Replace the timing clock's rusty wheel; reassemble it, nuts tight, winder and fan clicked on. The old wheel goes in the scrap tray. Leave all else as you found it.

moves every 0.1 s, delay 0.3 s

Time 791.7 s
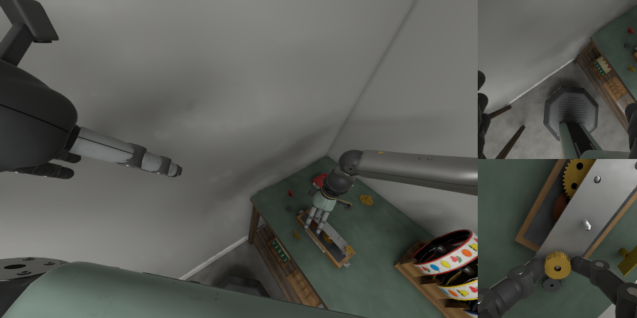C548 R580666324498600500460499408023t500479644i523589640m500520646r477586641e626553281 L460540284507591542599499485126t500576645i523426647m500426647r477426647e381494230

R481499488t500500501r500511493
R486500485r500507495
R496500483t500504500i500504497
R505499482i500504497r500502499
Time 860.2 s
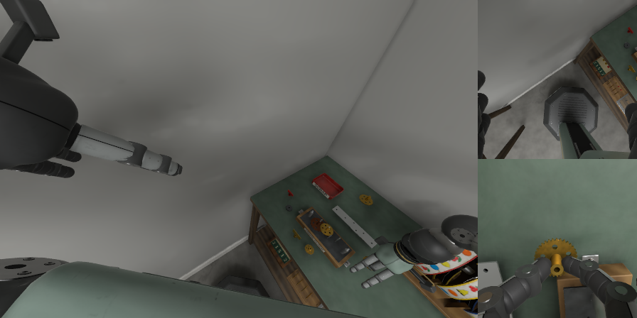C548 R622673277499600500414499450007t500486645i523592638m500511647r477584643e646559220 L460540284507591542599500485126t500576645i523426647m500426647r477426647e381494231

hold
hold
hold
R498503499
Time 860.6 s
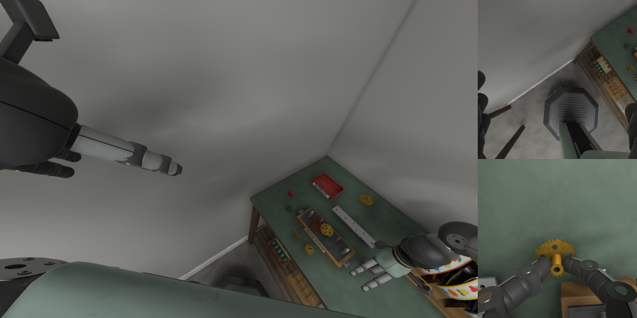C548 R623677276499600500414499450007t500486645i523592638m500511647r477584643e646559221 L460540284507591542599500485126t500576645i523426647m500426647r477426647e381494231

R497507499t500505499m500492497r500501499
R498507499t500502499m500497499r500501500
R499505499t500499500m500501500r500500501
hold
R499500499t500499500m500501500
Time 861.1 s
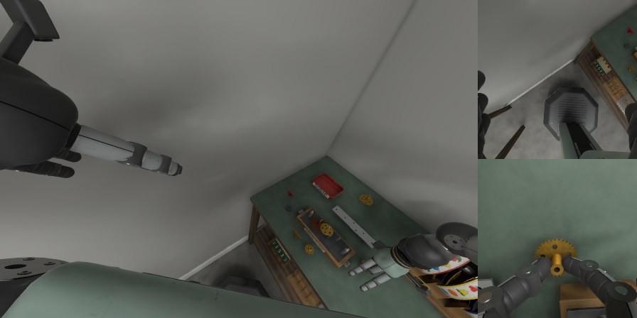C548 R622679276499600500414499450008t500486645i523592638m500511647r477584642e646560223 L460540284507591542599500485126t500576645i523426647m500426647r477426647e381494231

Rt500499500
Rt500497500m500503500
Rt500493499i500504497m500507499r500506496
Rt500493499i500507495m500507499r500507495
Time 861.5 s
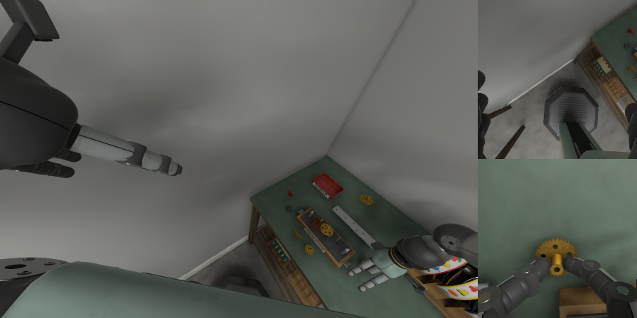C548 R622680276499600500414499450011t500484645i523592638m500513648r477584643e646560223 L460540284507591542599500485126t500576645i523426647m500426647r477426647e381494231

Rt500495499r500513490
R499498500t500498500i500505496r500512491
R499490500i500504497r500511491
R498480501i500504497
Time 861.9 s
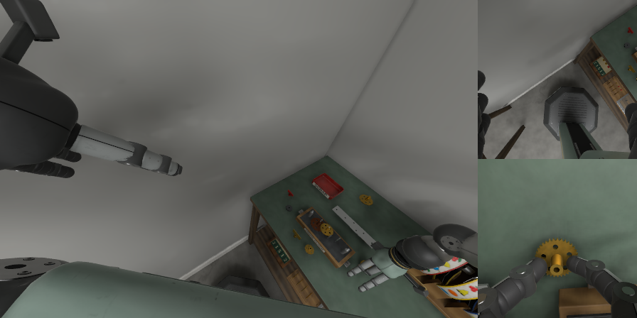C548 R622680276499600500414499450022t500479645i523596635m500518647r477589640e646560223 L460540284507591542599500485126t500576645i523426647m500426647r477426647e381494231

R493473505t500501500i500504496r500504497
R487471511i500504496
R480473520500499500500i500503497r500501499
R473474529
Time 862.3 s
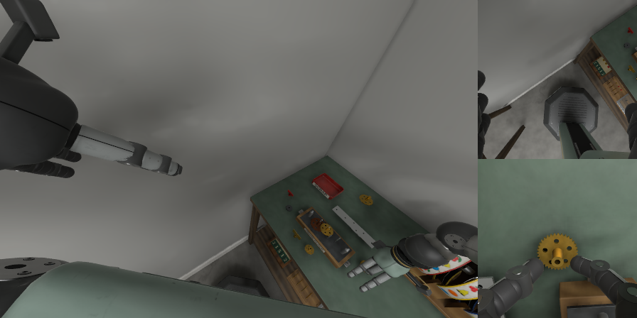C548 R622674276499600500414499450025t500478645i523599632m500520647r477601630e646559221 L460540284507591542599500485126t500576645i523426647m500426647r477426647e381494231

R469479533e500498540
R467483537
R469488535r500502498
R470493531
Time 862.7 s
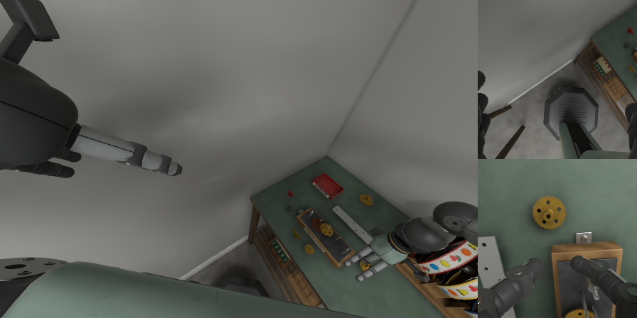C548 R613663287499600501414499449024t500478645i523602629m500520647r477600632e646559232 L460540284507591542599500485126t500576645i523426647m500426647r477426647e381493231

R474496526r500502498
R478499522
R483502517r500505496
R488505512
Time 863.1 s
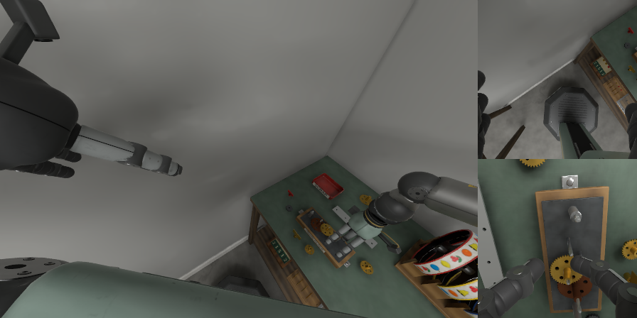C548 R600659301499600500414499449024t500478645i523602629m500520647r477598633e642559251 L460540284507591542599500485126t500576645i523426647m500426647r477426647e381494231

R494504506
R498502501
Rr500502498
hold
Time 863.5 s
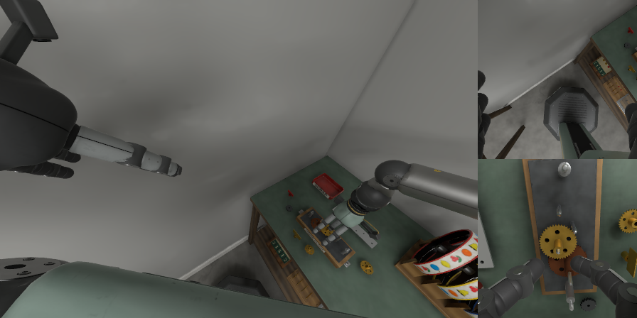C548 R593660308499600500414499449024t500478645i523602629m500520647r477600631e639560259 L460540284507591542599500485126t500576645i523426647m500426647r477426647e381494231

hold
R500506499r500503498
R500514499
R500518498r500502498
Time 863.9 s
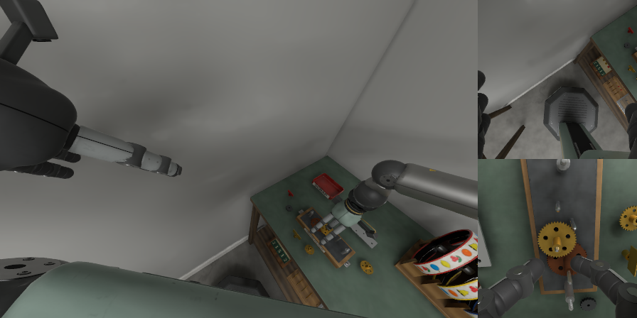C548 R593661308499600500414499449024t500478645i523602629m500520647r477601631e639560259 L460540284507591542599500485126t500576645i523426647m500426647r477426647e381494231

R500518499m500498500
R499515499t500504500m500495500
R499511499t500505500m500494500
R500505499m500494500
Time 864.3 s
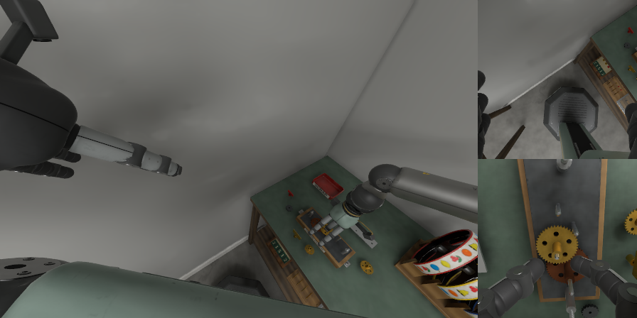C548 R593667308499600500414499449024t500478645i523602629m500520647r477603629e639563260 L460540284507591542599499485126t500576645i523426647m500426647r477426647e381494231

Rt500505500m500494500
Rt500505500m500494500
Rm500494499
Rt500502500m500499499
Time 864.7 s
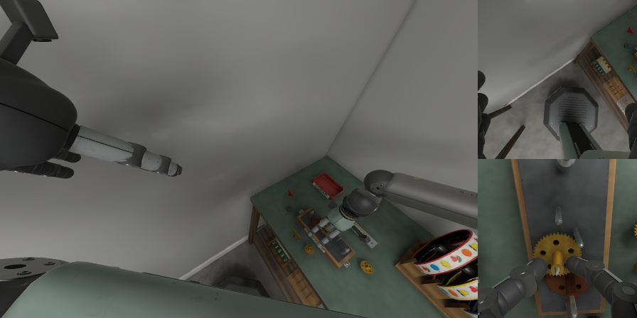C548 R593671308499600500414499449014t500482645i523602629m500514647r477603629e638565260 L460540284507591542599499485126t500576645i523426647m500426647r477426647e381494231

Rt500502499i500499501m500494498r500498501
Rt500505498i500495504m500491496r500494505
R499493499i500494505r500494505
R499484499t500505498i500494505m500491496r500494505e502490499
R500477500i500494505r500494505
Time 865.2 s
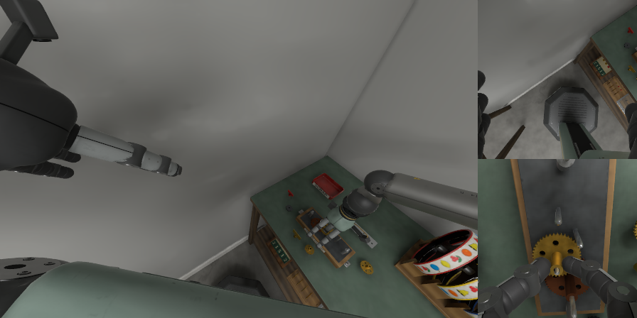C548 R593671308499600500414499449009t500485645i523602629m500511647r477602630e638565260 L460540284507591542599499485126t500576645i523426647m500426647r477426647e381494231

R500472500i500494505r500493505
R499472502i500493505r500493504
R498474504i500493504m500492497r500493504
R497481512t500505498i500496503r500493504
